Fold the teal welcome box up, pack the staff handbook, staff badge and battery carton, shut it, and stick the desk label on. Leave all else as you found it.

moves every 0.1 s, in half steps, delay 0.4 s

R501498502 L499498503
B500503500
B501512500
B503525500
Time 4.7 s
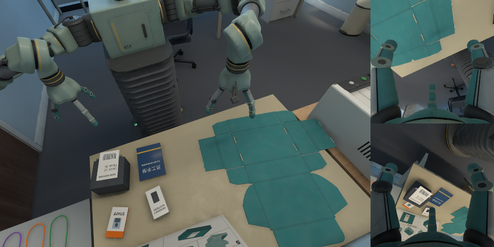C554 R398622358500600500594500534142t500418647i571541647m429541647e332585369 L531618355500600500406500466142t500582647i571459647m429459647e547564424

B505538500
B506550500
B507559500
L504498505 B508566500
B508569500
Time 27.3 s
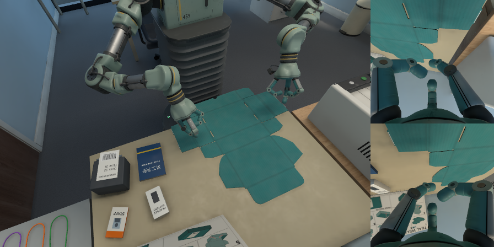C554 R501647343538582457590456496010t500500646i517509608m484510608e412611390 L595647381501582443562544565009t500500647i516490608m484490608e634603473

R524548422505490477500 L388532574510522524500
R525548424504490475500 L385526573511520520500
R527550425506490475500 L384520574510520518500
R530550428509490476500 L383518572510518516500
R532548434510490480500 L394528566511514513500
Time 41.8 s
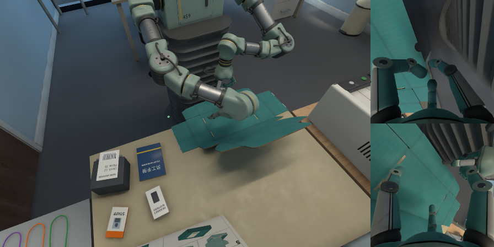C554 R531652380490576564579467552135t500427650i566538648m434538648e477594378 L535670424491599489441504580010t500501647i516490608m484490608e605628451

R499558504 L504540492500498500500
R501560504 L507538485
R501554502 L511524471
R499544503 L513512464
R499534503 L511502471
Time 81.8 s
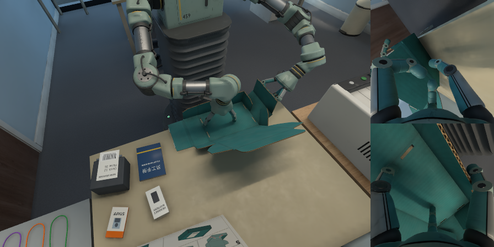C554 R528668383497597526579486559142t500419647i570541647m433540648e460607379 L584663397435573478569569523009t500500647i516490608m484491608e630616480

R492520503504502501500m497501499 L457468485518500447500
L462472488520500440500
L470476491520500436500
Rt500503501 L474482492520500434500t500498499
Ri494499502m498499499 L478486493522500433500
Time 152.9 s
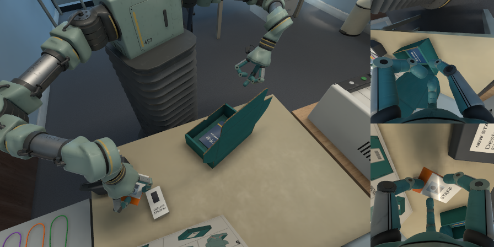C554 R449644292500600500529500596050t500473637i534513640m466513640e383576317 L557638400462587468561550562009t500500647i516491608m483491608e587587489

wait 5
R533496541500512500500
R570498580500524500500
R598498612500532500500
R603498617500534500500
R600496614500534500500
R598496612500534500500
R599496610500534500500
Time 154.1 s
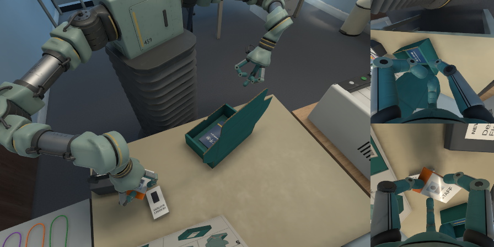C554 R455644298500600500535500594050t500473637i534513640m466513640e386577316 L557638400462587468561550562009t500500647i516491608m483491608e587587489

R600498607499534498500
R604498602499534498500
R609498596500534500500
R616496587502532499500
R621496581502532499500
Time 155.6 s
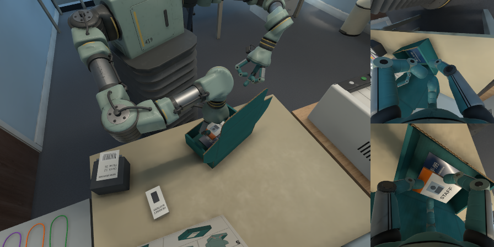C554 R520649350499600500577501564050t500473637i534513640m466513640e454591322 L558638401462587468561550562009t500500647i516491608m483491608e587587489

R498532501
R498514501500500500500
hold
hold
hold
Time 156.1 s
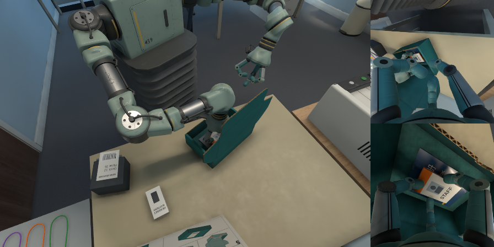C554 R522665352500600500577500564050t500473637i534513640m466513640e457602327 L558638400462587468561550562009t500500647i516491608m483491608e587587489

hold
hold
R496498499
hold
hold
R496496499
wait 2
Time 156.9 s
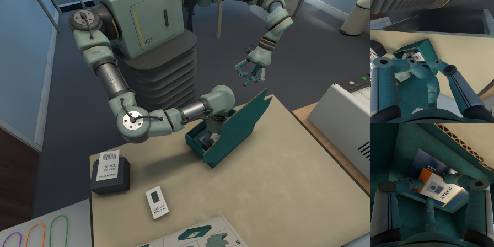C554 R522668352500600500577500564050t500473637i534513640m466513640e457604327 L558638401462587468561550562009t500500647i516491608m483491608e587587489

hold
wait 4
R498498501t500501499m514495495
Rt500496502i489500499m510498499
Rt500486508i499506504m500504504
Rt500480509i508508506m492509506
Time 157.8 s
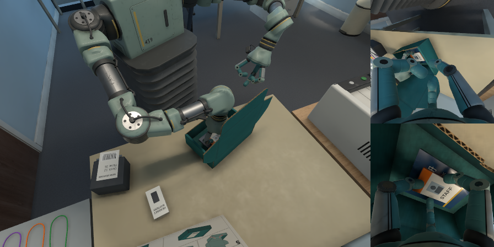C554 R522668351500600500577500564050t500473637i534513640m466513640e456604327 L558638401462587468561550562009t500500647i516491608m483491608e587587489

Rt500483507i509509505m491509505
Rt500485505m494508503
Rt500487503
Rt500493500
Rt500500499
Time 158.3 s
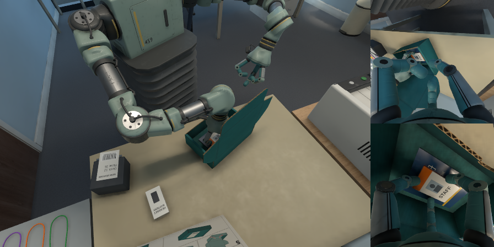C554 R522667352500600500577500564060t500465642i535518644m464516644e457603327 L558638401462587468561550562009t500500647i516491608m483491608e587587489

Rt500503500
hold
hold
hold
hold
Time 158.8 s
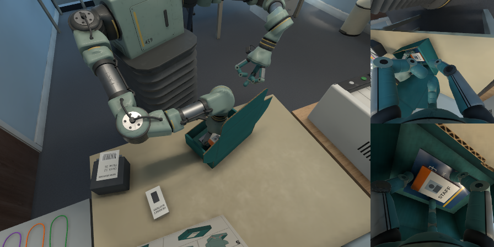C554 R522668351500600500577500564082t500450646i542524647m459524647e456604327 L558638400462587468561550562009t500500647i516491608m483491608e587587489

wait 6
R498492501
R498468501
R496436501
R491400499
R482378496
R451390479500496500500
R416418459500488500500
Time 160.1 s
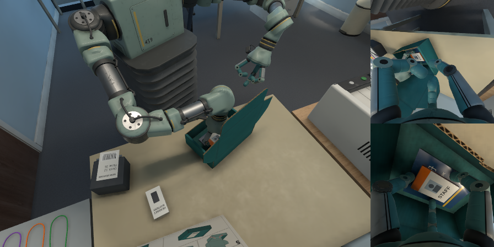C554 R522667352500600500577500564080t500452647i542524647m459524647e456603327 L558638401462587468561550562009t500500647i516491608m483491608e587587489

R387452441500470500500
R373474431500452500500
R369484426500438500500
R370490422501432502500
R375490414501430502500
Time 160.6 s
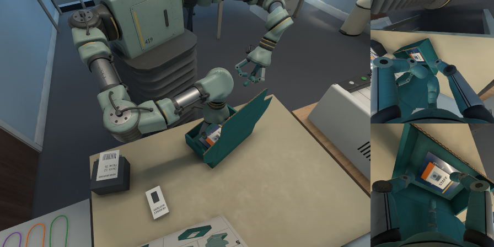C554 R519649350500600500576500565080t500452647i542524647m459524647e452591321 L558638401462587468561550562009t500500647i516491608m483491608e587587489

R385492404501430502500
R399494391500430500500
R414496379500428500500
R426500369500428500500
R434500364500428500500
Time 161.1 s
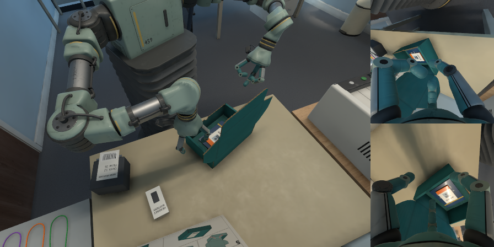C554 R495644336500600500550500587080t500452647i542524647m459524647e426584312 L558638400462587468561550562009t500500647i516491608m483491608e587587490

R438504363500428500500
R441510364498430501500
R443532371498438501500
R447548383498450501500
R461546418498468501500
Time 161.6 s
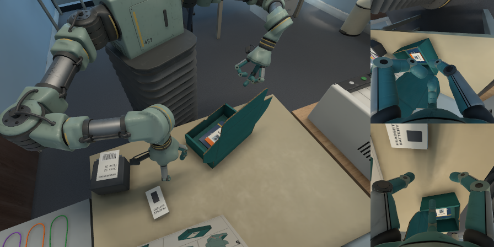C554 R476644311500600500500500600080t500452647i542524647m459524647e405577312 L558638400462587468561550562009t500500647i516491608m483491608e587587490

R478528455
R492508484497492499500
R497500499
hold
R499498503500500500500
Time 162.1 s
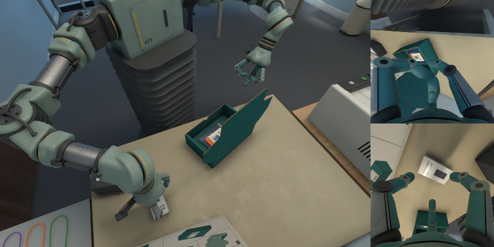C554 R466649288500600501463499593080t500452647i542524647m459524647e401577312 L558638400462587468561550562009t500500647i516491608m483491608e587587489

hold
hold
hold
R501532504500498500500
R501566504500496500500
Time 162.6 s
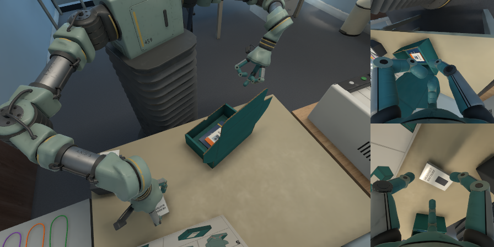C554 R464652284500600500458500591080t500452647i542524647m459524647e401578312 L557638401462587468561550562009t500500647i516491608m483491608e587587490

R501590504500494500500
R501588502
R501570502
R499554503
R499532503
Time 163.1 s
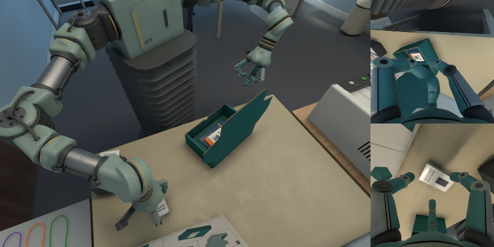C554 R465654284500600500458500591080t500452647i542524647m459524647e402580312 L558638400462587468561550562009t500500647i516491608m483491608e587587490

hold
hold
Rt500504500i496498500m504498500
Rt500510494i489494491m510494491
Rt500512490i489494490m510494490
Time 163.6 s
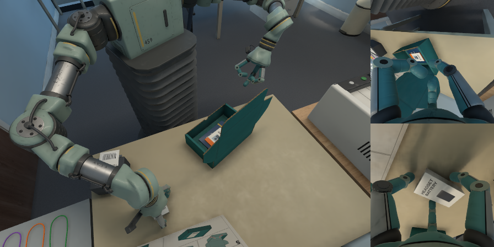C554 R465670284500600500456500590080t500452647i542524647m459524647e404587313 L558638400462587468561550562009t500500647i516491608m483491608e587587489

Rt500512488i489494488m509495490
Rt500510493i499500500m500501502
Rt500507500i494497501m507497500
Rt500503504i489494500m514492498
Rt500503503i483491495m519489493
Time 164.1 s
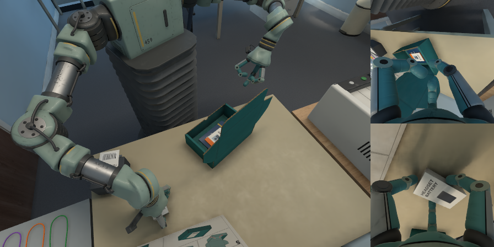C554 R465671284500600500456500590062t500461641i534519640m466519640e405588313 L558638400462587468561550562009t500500647i516491608m483491608e587587490

Rt500505500m517491493
Rt500507498i484495495m517494494
Ri484496495
Rm517495495
Rm517495494
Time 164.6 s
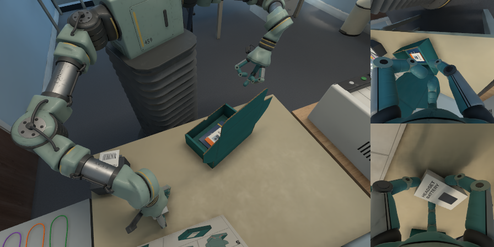C554 R465671284500600500456500590056t500465640i533516640m467517640e405588313 L558638400462587468561550562009t500500647i516491608m483491608e587587490

hold
hold
Ri483496494
hold
hold
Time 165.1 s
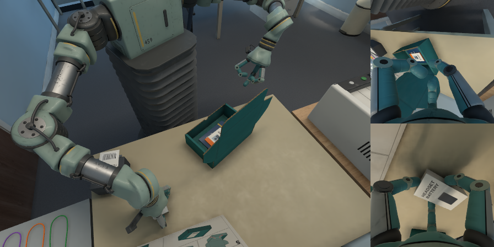C554 R465671284500600500456500590056t500466640i533516640m467517640e405588313 L558638400462587468561550562009t500500647i516491608m483491608e587587490

Ri484497494m517496494
hold
Ri483497494
Rt500505499
hold
Ri483496495
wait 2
Rm518495494
Rt500504499
R499496503
Rm518496494
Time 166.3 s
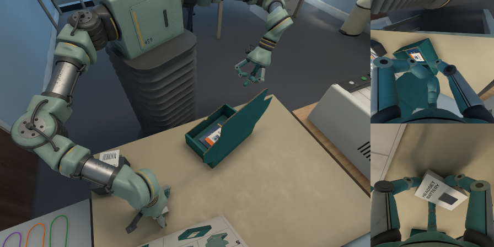C554 R465671284500600500456500590056t500467640i532518640m467518640e405588313 L558638400462587468561550562009t500500647i516491608m483491608e587587490

hold
R499496503i483497495
hold
Rt500503499
Ri482497494
R499490503
R499478503
R499456503
R501428502i482498494
R501402502
R499388503t500502499
R499402503
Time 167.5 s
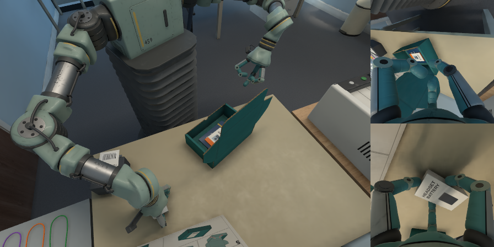C554 R465670285500600500456500590056t500467641i532518640m467519640e404587313 L558638400462587468561550562009t500500647i516491608m483491608e587587490

R499436503
R498468501
Rm519496493
hold
hold
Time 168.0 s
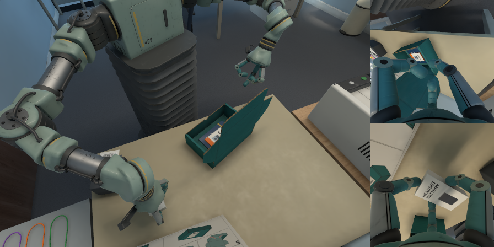C554 R465655285500600500456500590056t500467640i532519640m467519640e401579312 L557638400462587468561550562009t500500647i516491608m483491608e587587490

R512472536500520500500
R526452571500542500500
R543450606500560500500e514486497
R548464623500568500500e524494496
R553482632500568500500
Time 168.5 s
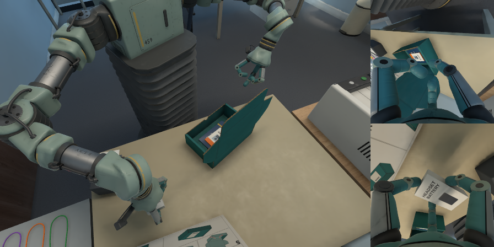C554 R465650284500600500456500590056t500467640i532519640m467519640e401577312 L558638400462587468561550562009t500500647i516491608m483491608e587587489

R555494636500570500500i482497494
R556496633502570499500
R560498632502570499500
R570496624502570499500
R581498618500570500500
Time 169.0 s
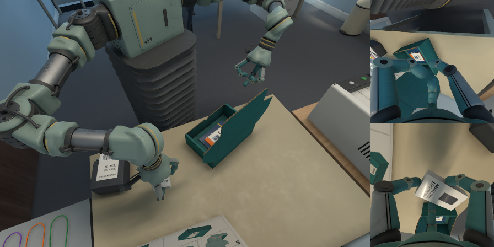C554 R472643302500600499489501599056t500467640i532519640m467519640e403575312 L557638401462587468561550562009t500500647i516491608m483491608e587587490

R597496604500570500500
R608496592502570499500
R616496581502570499500
R621498575502566499500
R622504572502550499500
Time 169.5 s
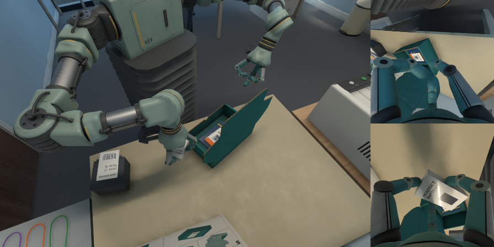C554 R485643327500600499535501594056t500467640i532519640m467519640e417581311 L557638400462587468561550562009t500500647i516491608m483491608e587587489

R616518568499530498500
R595550556499514498500
R568580538
R535596522t500501500
R513592508
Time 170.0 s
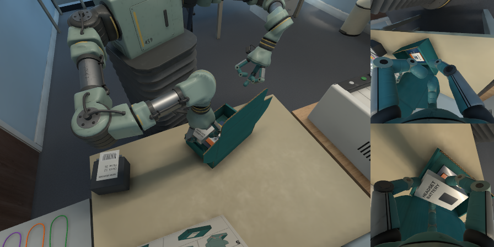C554 R508644343499600500573500569056t500467640i532519640m467519640e443587317 L558638401462587468561550562009t500500647i516491608m483491608e587587489

R503572503
R498554501
hold
R498514501
hold
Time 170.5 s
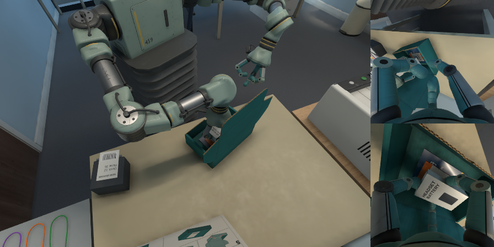C554 R522658351499600500577501564057t500466640i532519640m467519640e456596325 L558638401462587468561550562009t500500647i516491608m483491608e587587489

hold
hold
hold
Rm519497494
hold
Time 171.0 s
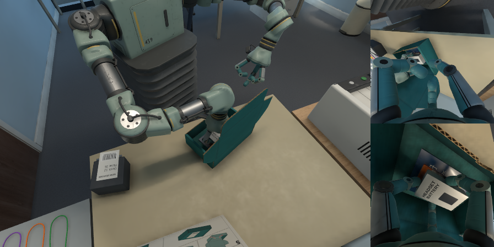C554 R522665351500600500577500564057t500466641i532519640m467519640e456601326 L558638401462587468561550562009t500500647i516491608m483491608e587587489

R496496499
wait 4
Rt500501500i491498498m510498498
Rt500499500i499500500m501500500
Rt500498502i501501502m499501502
Rt500498503i502502504m498501504
R498498501t500497505i502502505m498502505
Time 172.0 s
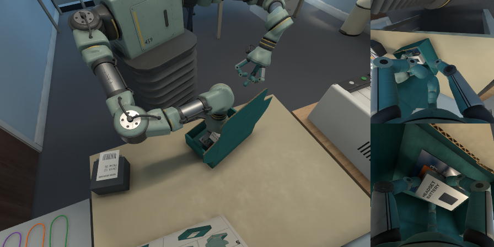C554 R522665351500600500577500564057t500466641i532519640m467519640e456601326 L558638401462587468561550562009t500500647i516491608m483491608e587587489

Rt500492505i505503504m495503504
Rt500492503
Rt500494501i503502501
Rt500496500
hold
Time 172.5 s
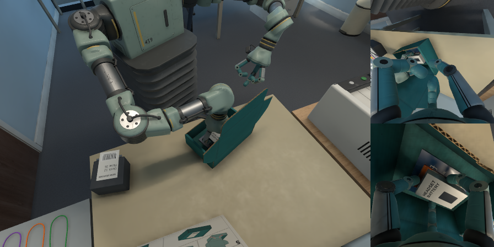C554 R522665351500600500577500564065t500463645i536521645m463521645e456601326 L558638401462587468561550562009t500500647i516491608m483491608e587587489

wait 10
R496482499
R496454499
R492426503
R483408506
R474402511
R468400511
